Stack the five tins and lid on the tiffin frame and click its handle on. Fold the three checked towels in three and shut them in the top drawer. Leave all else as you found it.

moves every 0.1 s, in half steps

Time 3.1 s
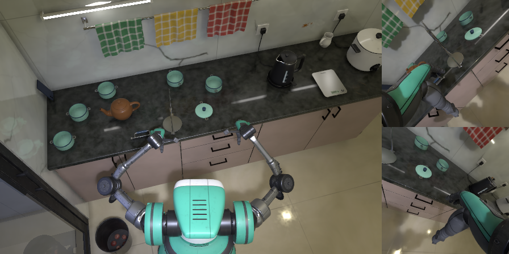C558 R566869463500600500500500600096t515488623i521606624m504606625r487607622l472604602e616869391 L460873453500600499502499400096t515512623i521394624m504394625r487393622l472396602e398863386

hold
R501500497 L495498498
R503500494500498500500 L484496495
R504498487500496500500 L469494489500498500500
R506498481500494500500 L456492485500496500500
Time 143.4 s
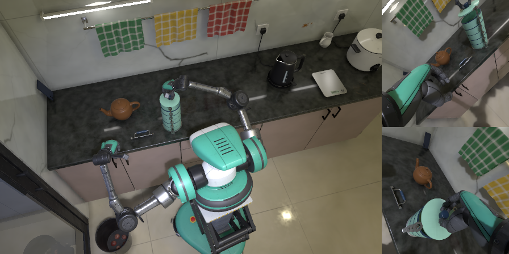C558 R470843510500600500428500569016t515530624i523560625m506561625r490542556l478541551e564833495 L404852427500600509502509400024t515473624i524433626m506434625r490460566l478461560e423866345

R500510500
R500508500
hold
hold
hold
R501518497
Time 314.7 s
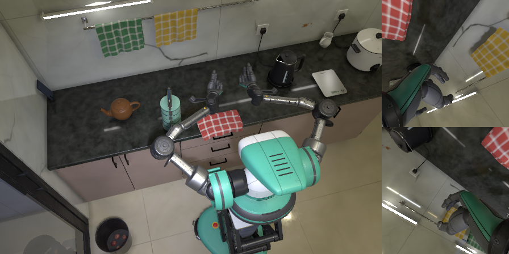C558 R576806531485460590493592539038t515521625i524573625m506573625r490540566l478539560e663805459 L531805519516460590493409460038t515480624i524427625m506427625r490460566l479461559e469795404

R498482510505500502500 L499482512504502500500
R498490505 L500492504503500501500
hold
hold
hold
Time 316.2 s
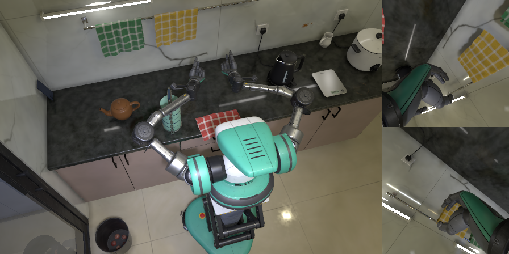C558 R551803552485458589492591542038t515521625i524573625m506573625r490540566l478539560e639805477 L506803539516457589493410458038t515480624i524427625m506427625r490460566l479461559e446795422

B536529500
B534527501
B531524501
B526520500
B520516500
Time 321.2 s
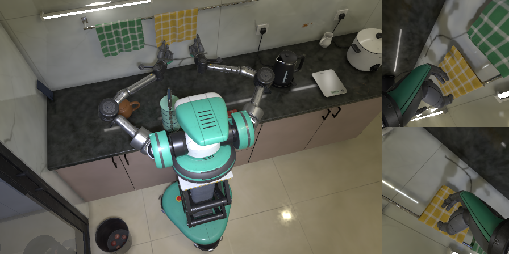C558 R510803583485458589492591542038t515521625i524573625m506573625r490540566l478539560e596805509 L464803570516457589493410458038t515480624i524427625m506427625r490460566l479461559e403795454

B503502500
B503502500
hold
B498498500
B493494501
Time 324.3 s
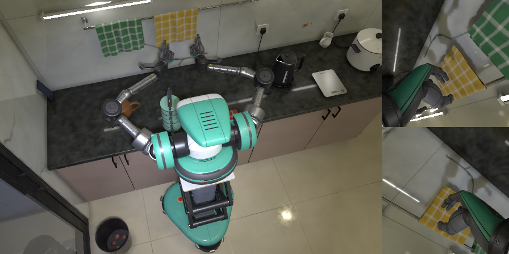C558 R510806586485455588492589545038t515521625i524573625m506573625r490540566l478539560e596807509 L465806574516456588492410457038t515480624i524427625m506427625r490460566l479461559e406798455

R482528552510500502500 L480528553506500499500
R478538557512500501500 L476538558506500499500
R477546555514500502500 L477544555506502499500
R482554548517500502500 L482552548508502498500
R489558540517500502500 L486556539510500497500
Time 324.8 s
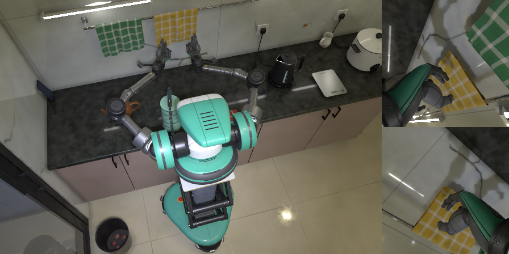C558 R505816600487444582491583555038t515521625i524573625m506573625r490540566l478539560e587814513 L459816588516450585491413451038t515480624i524427625m506427625r490460566l479461559e409809464

R492558529517500502500 L491556527508500498500
R494552523514500502500e479532507 L492552520508500498500
R495544516512500501500e478520505 L494544514506500499500
R495534512510500502500e481520503 L495536512504500500500
R497522506 L497520508504500500500
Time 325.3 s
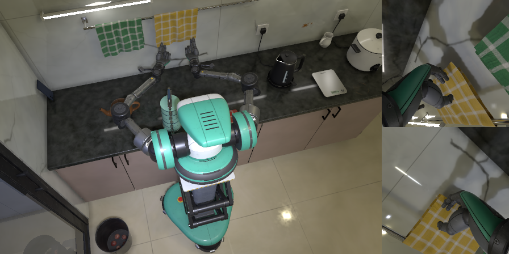C558 R503828605488434574489575565038t515521625i524573625m506573625r490540566l478539560e580822515 L458828593516445582490417446038t515480624i524427625m506427625r490460566l479461559e411824467

R500516504503500501500 L497518504
R501506502
L500500500
hold
hold
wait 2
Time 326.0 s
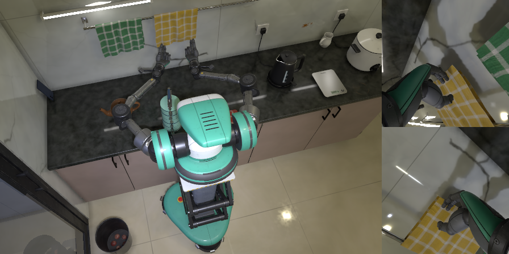C558 R503831606488433573489574566038t515521625i524573625m506573625r490540566l478539560e579824515 L457831594516444582490417445038t515480624i524427625m506427625r490460566l479461559e411826468

L502498499
R501498502 L503498501
hold
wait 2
R500500500 L500502500
R500504500 L498504501
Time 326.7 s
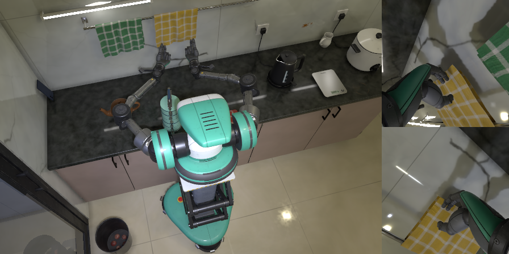C558 R503831606488433573489574566038t515521625i524573625m506573625r490540566l478539560e579824515 L458831594516444582490417445038t515480624i524427625m506427625r490460566l479461559e411826468

R501508502502500499500 L499508503502500499500
R502510504503500501500 L500512504
R501514506503498501500 L498518505
R502518508503498501500 L497518506502500499500
R502518508504500500500 L497520508
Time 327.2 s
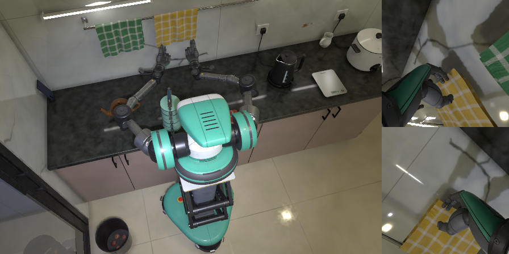C558 R504834608488432572488573567038t515521625i524573625m506573625r490540566l478539560e578826515 L457834596515443581489418444038t515480624i524427625m506427625r490460566l479461559e413831469

R501518506 L497522508503498501500
R501518506503500501500 L497522508
R500518509503500501500 L497522508502500499500
R499514512 L497520508
R498510514502500499500 L497520511502500499500
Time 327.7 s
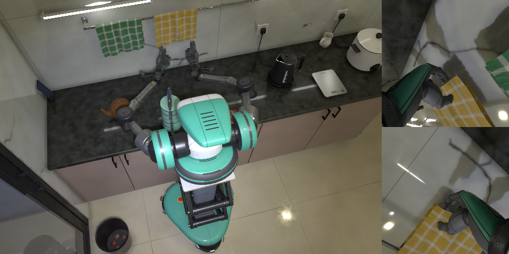C558 R504839610489430570488571569038t515521625i524573625m506573625r490540566l478539560e576829515 L456840598515442580489419443038t515480624i524427625m506427625r490460566l479461559e415837470

R495506516 L495512516
R496504518 L495508521
R497502520 L493504522
R496500518 L495504521
R497494515 L493502522
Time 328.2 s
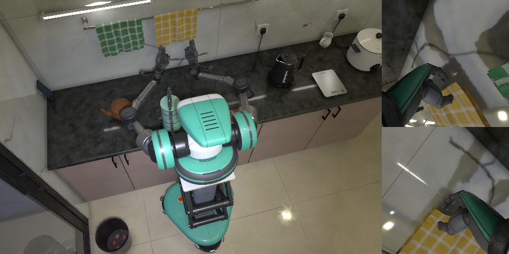C558 R503840615488429570489571570038t515521625i524573625m506573625r490540566l478539560e571831516 L455843603514441580489419442038t515480624i524427625m506427625r490460566l479461559e420840472

R497488511 L495498521
R498482505 L496488513
R500478500 L498480505
R501478497 L498474501
R500480496 L501474497
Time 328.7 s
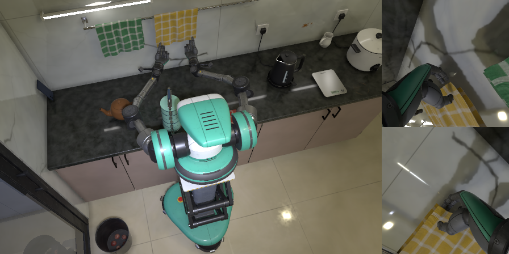C558 R502836616488429570489571570038t515521625i524573625m506573625r490540566l478539560e571829516 L454839607514441580489419442038t515480624i524427625m506427625r490460566l479461559e422838474

R502482490 L503478492
R504484487 L504482487
R505488484 L504484482
R505488484 L505486479
R503488485 L504486482
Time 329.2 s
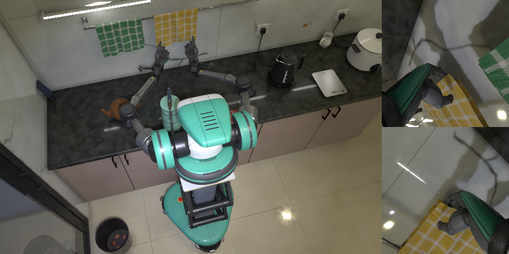C558 R503832613488429570489571570038t515521625i524573625m506573625r490540566l478539560e574827516 L455835603514441580489419442038t515480624i524427625m506427625r490460566l479461559e418833473

R503488489 L502488487
R501490493 L504488491
R502492495 L503490494
R502494495 L502492495
hold
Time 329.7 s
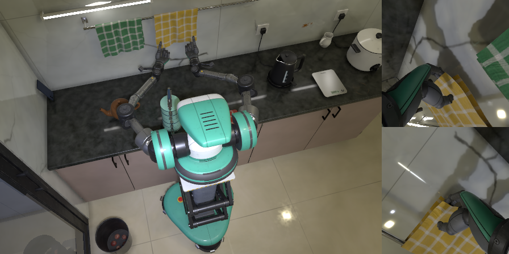C558 R503830611488429570489571570038t515521625i524573625m506573625r490540566l478539560e577826516 L456832601514441580489419442038t515480624i524427625m506427625r490460566l479461559e416831471

hold
R500498500
L500498500
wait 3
Rt500505500i500497500m500497500 Lt500497500i500502500m500503500
Rt500507500i500495500m500495500 Lt500495500i500504500m500505500
Rt500507500i500495500m500495500 Lt500495500i500504500m500505500
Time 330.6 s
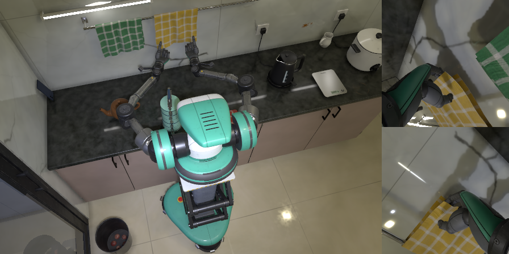C558 R504829611488429570489571570029t515526625i524569625m506569626r490540566l478539560e577826516 L456832601514441580489419442031t515476624i524429625m506430625r490460566l479461559e416830471

Rt500506500i500495500m500495500 Lt500496500i500504500m500505500
Rt500505500i500495500m500495500 Lt500496500i500504500m500505500
Rt500505500i500495500m500495500 Lt500496500i500504500m500505500
Rt500505500i500494500m500495500 Lt500496500i500504500m500505500
Rt500505500i500494500m500495500 Lt500496500i500504500m500505500
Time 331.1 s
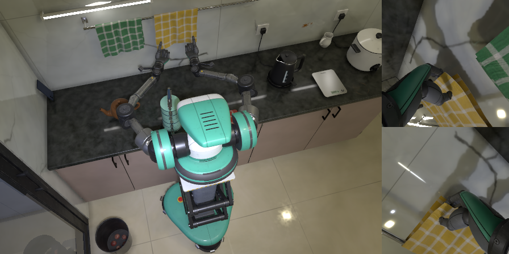C558 R503829611488429570489571570013t515534625i524561626m506562626r490540566l478539560e577826516 L456832601514441580489419442018t515470624i524436625m506438625r490460566l479461559e416830471

Rt500505500i500494500m500494500 Lt500496500i500504500m500505500
Rt500505500i500494500m500494500 Lt500496500i500505500m500505500
Rt500505500i500494500m500494500 Lt500496500i500505500m500505500
Rt500506500i500494500m500494500 Lt499496500i500505500m500505500
Rt500506499i500494499m500494499 Lt499496500i500505500m500506500
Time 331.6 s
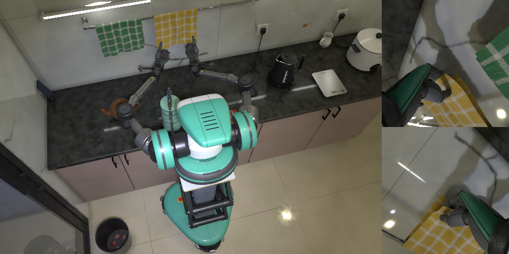C558 R504829611488429570489571570000t515539626i525553626m506553626r490540566l478539560e577826516 L456832601514441580489419442005t515464624i524443625m506446626r490460566l479461559e416830471

Rt500507499i499493498m500494499 Lt500496500i500505500m500506500
Rt500508497i498495498m500496498 Lt500495500i500505500m500506500
Rt501519493i497490497m499491495r500500498l501500498 Lt500495500i500505500
Rt503529487i495486494m498486492r500500497 Lt500494500i500506499
Rt503532485i495484493m498484491l501500497 Lt500492499
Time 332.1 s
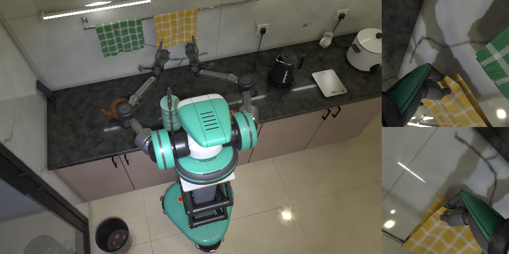C558 R504829611488429570489571570000t515542625i522552626m503551625r491540564l479539558e577826516 L456832601514441580489419442000t515462626i525449626m506450627r490460566l479461559e416830471

Ri496484493r500500497 Lt501491497i499504499m500506497
Rr500500497l501500497 Lt502481493i497509497m499511494r500500498l500500498
Rm499487492 Lt503471487i495514494m498516491r500500497
Rr500500497l500500498 Lt503468485i495515493m497516490r500500497l501500497
Rl500500498 Lm497516490r500500497
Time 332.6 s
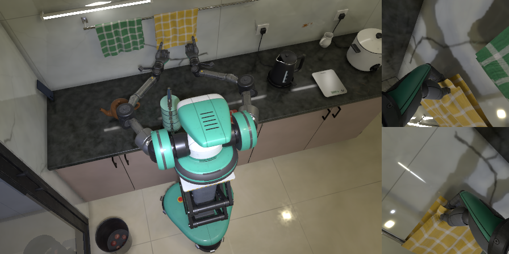C558 R504829611488429570489571570000t515542625i521552626m505550625r491540560l479539554e577826516 L456832601514441580489419442000t513459625i520449626m506452626r490460563l479461557e416830471

Rr499500497 Li497515493r500500497l501499498
Rr499501498l500501498 Li501517493r500500497l500500498
Lr500500497l500500498
Rl500501499 Lr500500497l500500498
Rr500501499l500501499 Li496515493r500499497l500499498
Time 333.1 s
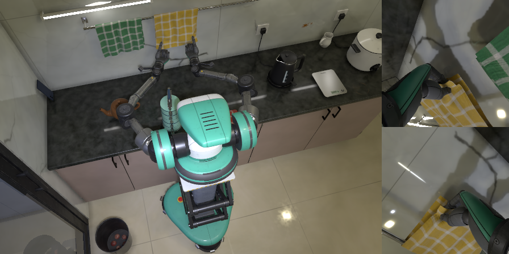C558 R503829611488429570489571570000t515542625i521552626m505550625r490541557l479540552e577826516 L456832601514441580489419442000t516460625i524451625m506452626r490460559l479460553e416830471

Ll500499498
Rr500501499l500501499
Rr500502499 Lr499499499l500499499
Ll500499499
Lr500499499
Lr500499499
Lr500498499
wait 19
R502492495e504488500 L502492495
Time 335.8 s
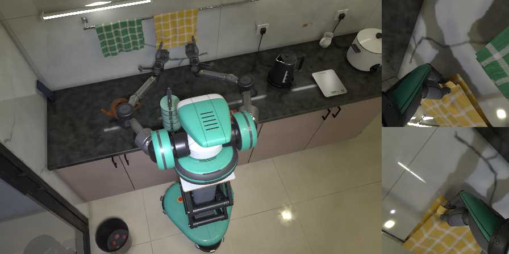C558 R504829611488429570489571570000t515542625i521552626m505550625r490543556l478542551e577826516 L456832600514441580489419442000t514460625i521450626m506453626r490457556l478458551e416830471

R502482490498498501500 L503482489
R503468485 L505468484500498500500
R505458479497498499500 L507456478500496500500
R509448473495500498500 L508446471498496501500
R508438469496500500500 L509438466498494501500
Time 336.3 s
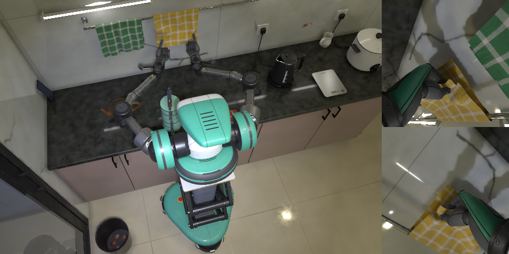C558 R505819606487432572488573567000t515542625i521552626m505550625r490543556l478542551e582820515 L457821595513442580491419443000t514460625i521450626m506453626r490457556l478458551e413823469

R508432464496498500500 L508430464498492501500
R508430464 L510428463500492500500
R510428463497498499500 L512428462500492500500
R508430464497498499500e525460487 L512430462500490500500e498446483
R509428466 L510428463500488500500
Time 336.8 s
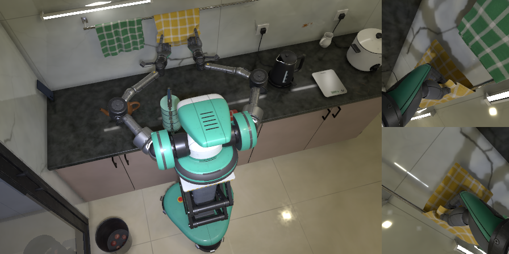C558 R507801596485434574487575565000t515542625i521552626m505550625r490543556l478542551e590811512 L460802585506442581496418442000t514460625i521450626m506453626r490457556l478458551e410808465

R508430464498498501500 L510426463502488499500
R510430463498498501500 L510428463502488499500
R509428466 L512428462502488499500
R509428466499498498500 L512428462500490500500
R508428467497498499500 L511426465502490499500
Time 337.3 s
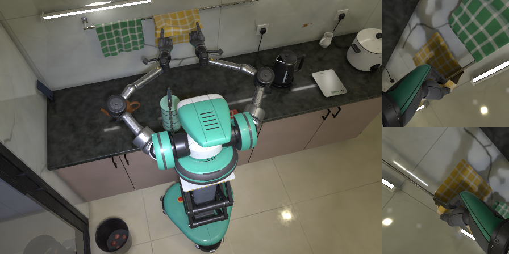C558 R510782587484435574486576563000t515542625i521552626m505550625r490543556l478542551e595803508 L462783575498442581502419442000t514460625i521450626m506452626r490457556l478458551e411797461

R508428469 L511426465502490499500
R507426469498498501500e510462481 L510426468502488499500
R507426469e509464482 L509424470503488501500
R508426471499498498500 L508424471503490501500
R507426474497498499500 L508424471502490499500e521460489
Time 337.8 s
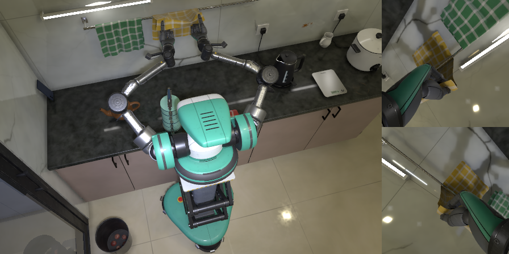C558 R512763580482437575486577562000t515542625i521552626m505550625r490543556l478542551e597794504 L464763567490440579508420441000t514459625i521450626m506452626r490457556l478458551e415787459

R507426474 L509424473502490499500e524460490
R506424472500498500500 L507422474503490501500
R507426474500498500500 L507424474503490501500
R506432477497498499500 L506432477502490499500
R505440479 L507440478502492499500
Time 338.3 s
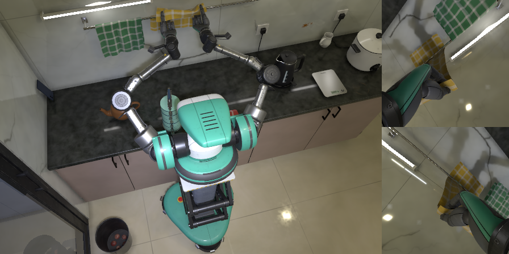C558 R514743573481438576485578560000t515542625i521552626m505550625r490543556l478542551e596787501 L466744561483439577513421440000t514459625i521450626m506452626r490457556l478458551e421778457

R505452484 L505452484500494500500
R502462487500498500500 L502462487500496500500
R503474492 L503474492502496499500
R502484495 L502482495
R501492497 L501490497
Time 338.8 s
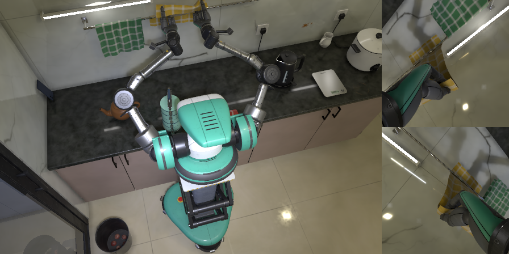C558 R514736571480438576484579560000t515542625i521552626m505550625r490543556l478542551e595784499 L466736558480438576515421440000t514459625i521450626m506452626r490457556l478458551e425775456

hold
L499500498
hold
hold
hold
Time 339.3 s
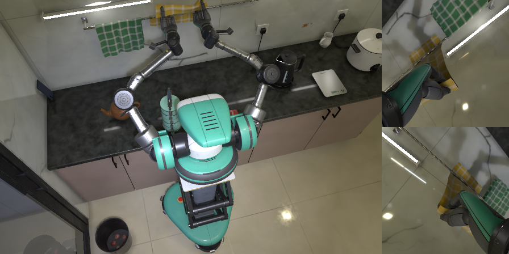C558 R514736571480438576484579560000t515542625i521552626m505550625r490543556l478542551e595784499 L466736558480438576515421440000t514459625i521450626m506452626r490457556l478458551e425775456

hold
hold
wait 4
B498499500
B490495500
R503498496 B479489500
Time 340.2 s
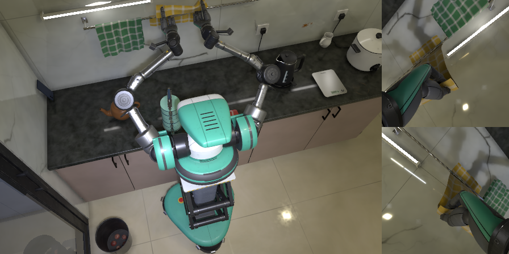C558 R515737570480439576485579559000t515542625i521552626m505550625r490543556l478542551e596784497 L467737557480439576515421440000t514459625i521450626m506452626r490457556l478458551e426775455

L510494488501500502500 B468483500
L516490483 B461479500
B458478500
B460480500
B467484500
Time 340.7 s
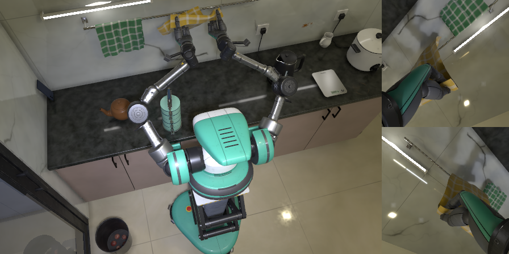C558 R533735550481438576484578560000t515542625i521552626m505550625r490543556l478542551e611784481 L485735537481438576516422440000t514459625i521450626m506452626r490457556l478458551e441775438

B478489500
B490494500
B497496500
B498493500
B496488500
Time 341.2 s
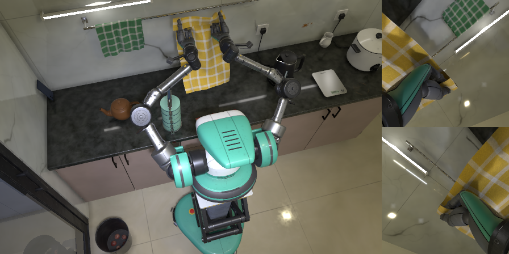C558 R535736549480439576485579560000t515542625i521552626m505550625r490543556l478542551e617784476 L487737536480438576515421440000t514459625i521450626m506452626r490457556l478458551e447775433

B494483500
B492478500
B490473500
B489469500
B488466500
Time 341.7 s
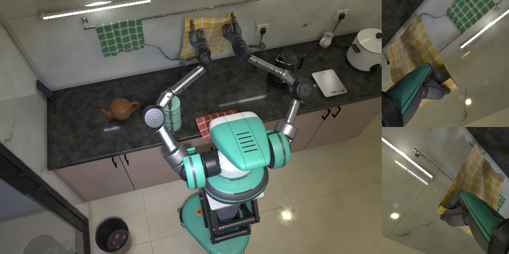C558 R551736546480438576484579560000t515542625i521552626m505550625r490543556l478542551e630784475 L503736534481438576515422440000t514459625i521450626m506452626r490457556l478458551e460775432

B487462500
B486459500
B485456500
B483453500
B482451500
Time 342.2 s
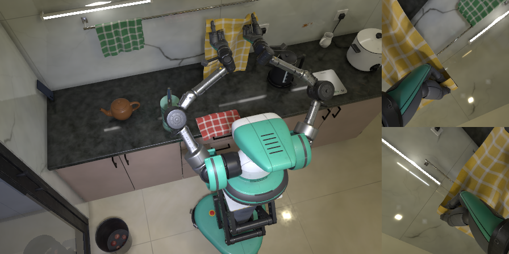C558 R576736545480438576484579560000t515542625i521552626m505550625r490543556l478542551e654784473 L528736532481438576515422440000t514459625i521450626m506452626r490457556l478458551e484775430

B482451500
B483450500
B483450500
B483450500
B482452500
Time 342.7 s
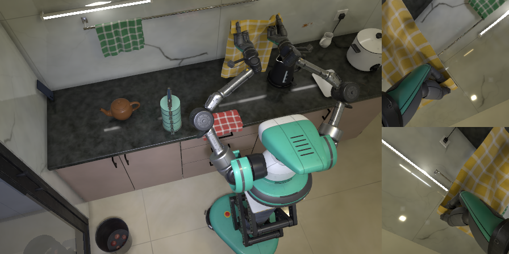C558 R604736542480438576484579560000t515542625i521552626m505550625r490543556l478542551e682784471 L556736530481438576515422440000t514459625i521450626m506452626r490457556l478458551e512775428

B483453500
B484455500
B485457500
B486461500
B488464500
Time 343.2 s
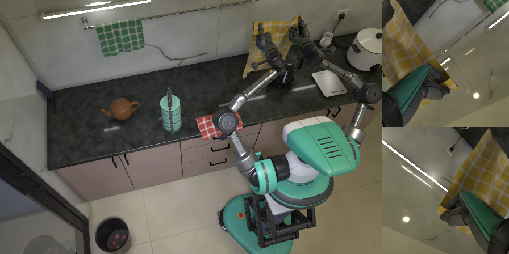C558 R629736540480438576484579560000t515542625i521552626m505550625r490543556l478542551e707784468 L581736527481438576516422440000t514459625i521450626m506452626r490457556l478458551e537775425

B489468500
B490472500
B491477500
B493481500
B495486500
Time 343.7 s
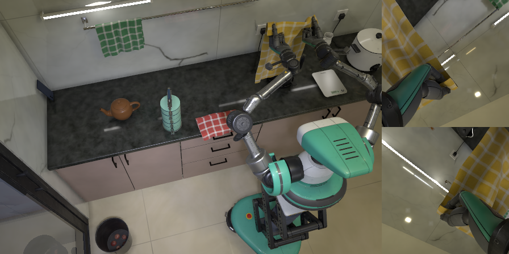C558 R643736539480438576484579560000t515542625i521552626m505550625r490543556l478542551e722784467 L595736526481438576515422440000t514459625i521450626m506452626r490457556l478458551e552775424

B497492500
B499497500
hold
hold
hold
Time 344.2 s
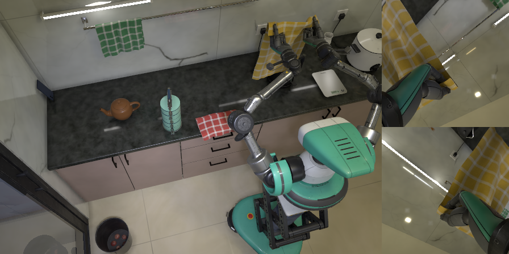C558 R643736539480438576484579560000t515542625i521552626m505550625r490543556l478542551e724784467 L595736526480438576515421440000t514459625i521450626m506452626r490457556l478458551e554775424

hold
hold
hold
hold
hold
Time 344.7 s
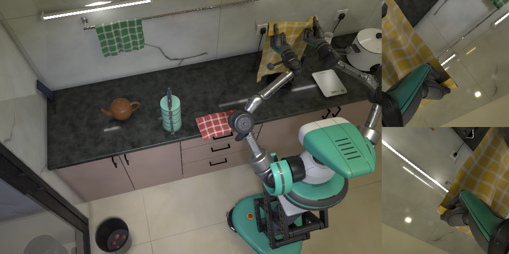C558 R643736539480438576484579560000t515542625i521552626m505550625r490543556l478542551e724784467 L595736526481438576515422440000t514459625i521450626m506452626r490457556l478458551e554775424

hold
hold
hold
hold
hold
